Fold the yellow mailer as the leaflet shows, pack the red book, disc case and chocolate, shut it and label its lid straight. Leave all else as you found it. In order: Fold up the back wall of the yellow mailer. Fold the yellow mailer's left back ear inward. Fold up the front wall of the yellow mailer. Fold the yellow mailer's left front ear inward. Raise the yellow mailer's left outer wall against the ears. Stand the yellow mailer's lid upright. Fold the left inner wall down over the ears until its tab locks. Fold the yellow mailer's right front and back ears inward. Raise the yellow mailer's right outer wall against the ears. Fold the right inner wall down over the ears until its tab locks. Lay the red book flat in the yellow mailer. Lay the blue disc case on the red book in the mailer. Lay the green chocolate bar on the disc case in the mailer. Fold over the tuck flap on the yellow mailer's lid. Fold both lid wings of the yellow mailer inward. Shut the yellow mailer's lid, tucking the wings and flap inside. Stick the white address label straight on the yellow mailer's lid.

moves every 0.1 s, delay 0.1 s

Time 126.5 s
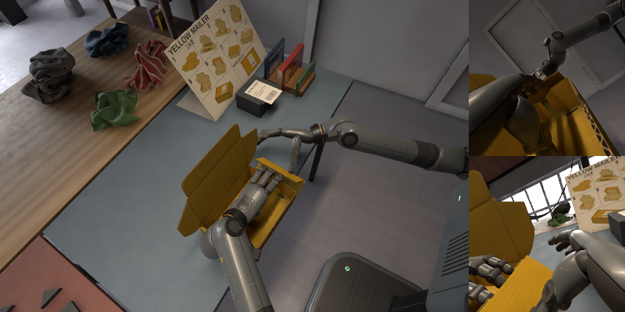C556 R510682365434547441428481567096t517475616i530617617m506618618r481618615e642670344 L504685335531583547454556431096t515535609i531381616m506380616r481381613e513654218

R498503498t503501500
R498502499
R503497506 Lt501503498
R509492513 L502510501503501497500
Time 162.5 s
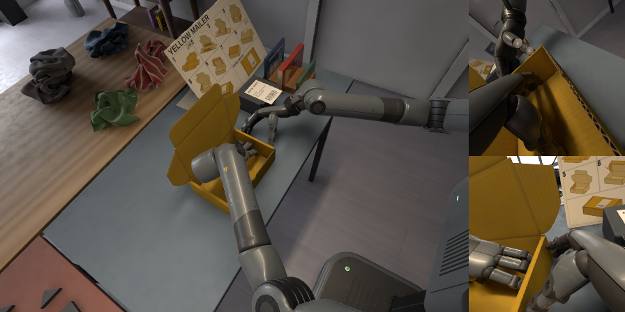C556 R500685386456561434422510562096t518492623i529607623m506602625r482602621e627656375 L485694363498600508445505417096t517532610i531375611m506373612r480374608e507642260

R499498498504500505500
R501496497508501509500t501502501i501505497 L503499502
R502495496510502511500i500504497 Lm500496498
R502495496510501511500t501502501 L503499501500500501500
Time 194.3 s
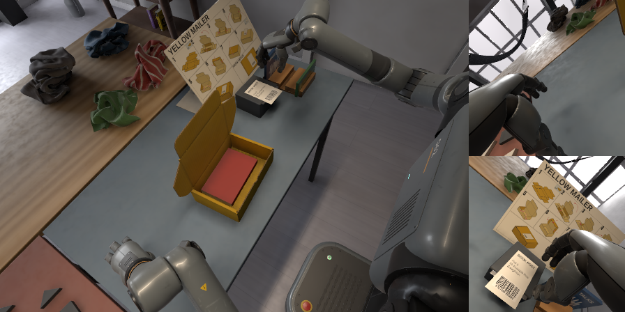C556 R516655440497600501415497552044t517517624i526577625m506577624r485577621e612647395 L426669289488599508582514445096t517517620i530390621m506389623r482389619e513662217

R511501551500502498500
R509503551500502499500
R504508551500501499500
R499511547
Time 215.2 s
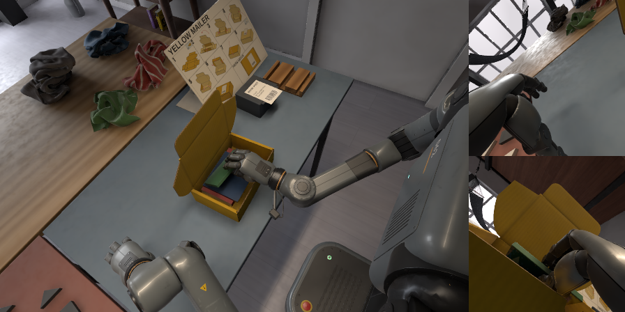C556 R478679356431559542449419529008t517532624i524557625m506556625r487553621e606670365 L426669289488599508582514445096t517517620i530390621m506389623r482389619e513662217

R502499499495498494500t500499499i500503499m500503499r500502500
R503501498494499490500t500499499i500503500m500503500r500503500
R505501497493500488500t500495500i501507500m500507500r499507500
R506500496493501489500t500489500i501511500m500512500r499510499
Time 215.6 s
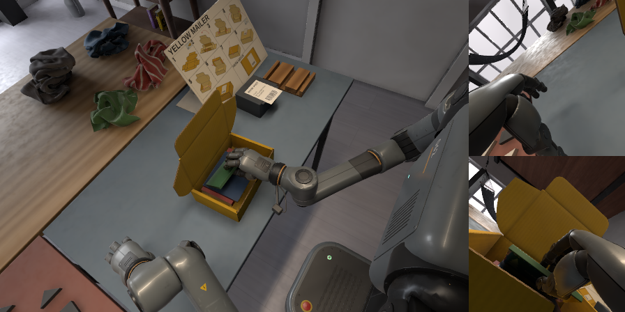C556 R480680356438570535439429534013t517530623i525560625m506559625r487556621e608670364 L426669289488599508582514445096t517517620i530390621m506389623r482389619e513662217

R506498497494500491500t500483499i501514500m500514500r499514500
R505494498496500493500t500485499m500511500r499510500
R502480499t500489499r499510500
R499469500t500501500m500503500
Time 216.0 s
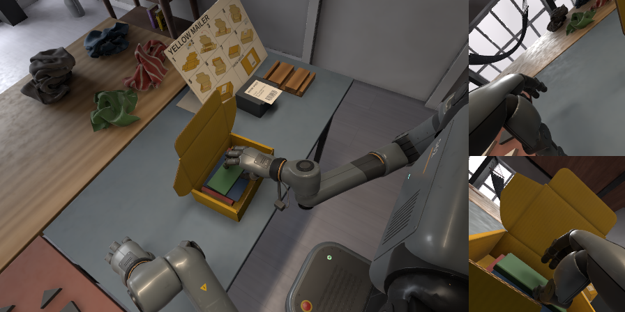C556 R482678354448580529431440539044t517513623i526574625m506573625r485570621e608671361 L426669289488599508582514445096t517517620i530390621m506389623r482389619e513662217

R498478500t500506501e492499504
R499493500t500507501
hold
Rt500502500
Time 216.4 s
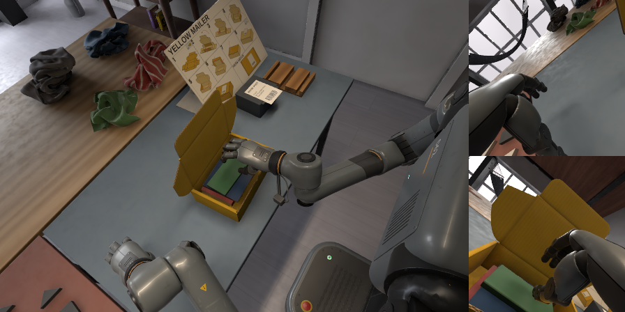C556 R482671354448580530431440539041t517517624i526575625m506575625r485575621e605671361 L426669289488599508582514445096t517517620i530390621m506389623r482389619e513662217

R502498500499500499500t500503500i500497500m500497500r500497500
R508493501496500493500i500498500m500499500
R514487502493500488500t500507499i500496499m500498499
R512475505493500487500t500501500i500499500m500499500
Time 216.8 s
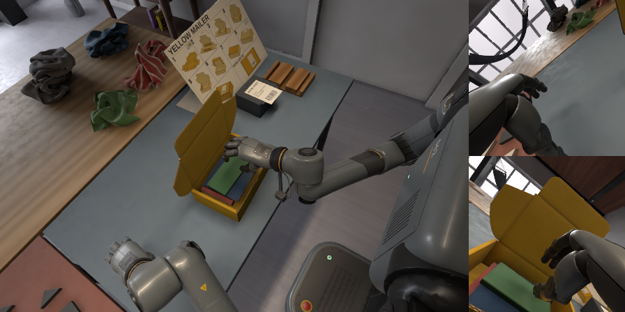C556 R484669355453584526427446542037t517520624i526573625m506574625r485573621e605671361 L426669289488599508582514445096t517517620i530390621m506389623r482389619e513662217

R506463508494500489500t500504500i500497500m500498500
R497457510496500493500t500499500i500501500m500499500
R489453512i500501500e458491507
R487451512500500499500e456486512
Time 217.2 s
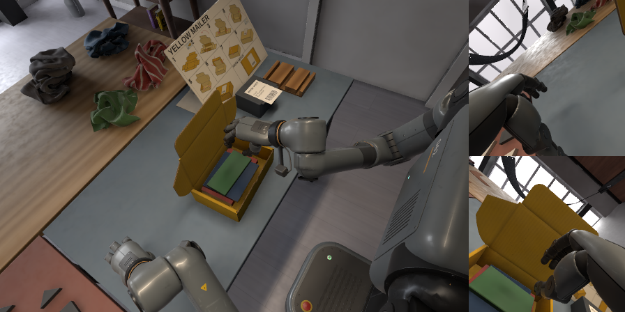C556 R486653358465592519420460545032t517523623i526571624m506572624r485572621e595670361 L426669289488599508582514445096t517517620i530390621m506389623r482389619e513662217

R489450511e457478521
R491449508e458475520
R492449507500501500500e459474514
R488452508e463469519
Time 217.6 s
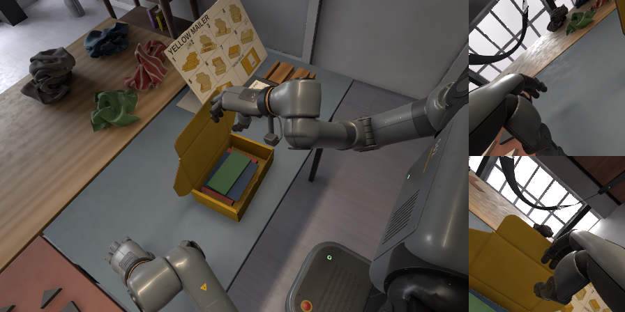C556 R481630362466592519420461545034t517522623i526572625m506572624r485572621e575662368 L426669289488599508582514445096t517517620i530390621m506389623r482389619e513662217

R481459511e468468518
R470479518e478477510
R463499522e488487505
R475504516
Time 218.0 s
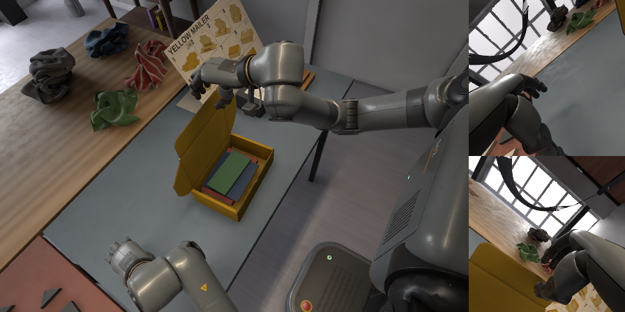C556 R470617368467592519420462545034t517522623i526572625m506572624r485572621e561650374 L426669289488599508582514445096t517517620i530390621m506389623r482389619e513662217

R492502506
R500501500
hold
R500503500t500502500i500498500m500498500r500498500
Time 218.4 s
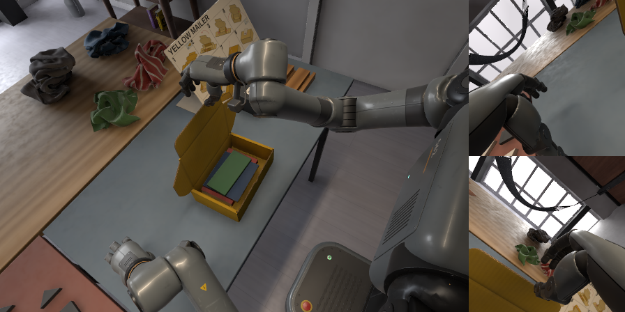C556 R466618371466592520420461545034t517522623i526572625m506572624r485572621e560648374 L426669289488599508582514445096t517517620i530390621m506389623r482389619e513662217

R499516500t500504500i500496500m500496500r500495500
R500527500500500501500t500504500i500496500
R501525501t500504500i500495500m500496500r500495500
R501517500t500503500i500495500m500496500r500495500
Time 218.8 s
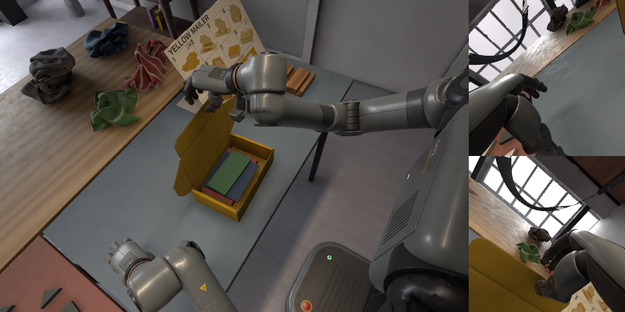C556 R466626371466592520420460545027t517525623i525568625m506568624r486568621e563651374 L426669289488599508582514445096t517517620i530390621m506389623r482389619e513662217

R500508500t500503500i500495500m500496500r500495500
Rt500503500i500495500m500496500r500495500
Rt500503500i500495500m500496500r500495500
Rt500504500i500495500m500496500r500495500
